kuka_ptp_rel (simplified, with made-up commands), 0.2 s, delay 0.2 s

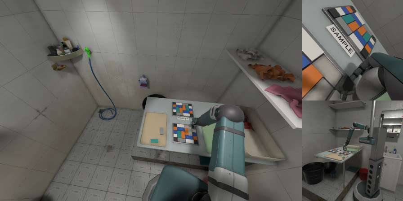R joints -8 66 93 -7 -18, 624 88 890, -9 -20 -97, 91 39 -16, 17, tips 16 24 124, 15 69 125, 6 44 67. Torso joints 840. Base. Camera 8 213 1790, 58 34 -74, 50 -86 0

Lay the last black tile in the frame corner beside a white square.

PTP_REL {A1 0.03, A2 0.03, A3 -0.06, A4 0.03, A5 -0.03}
GRIP(1.7)
SET_index({index_x -0.3, index_y 0.9, index_z 1.1})
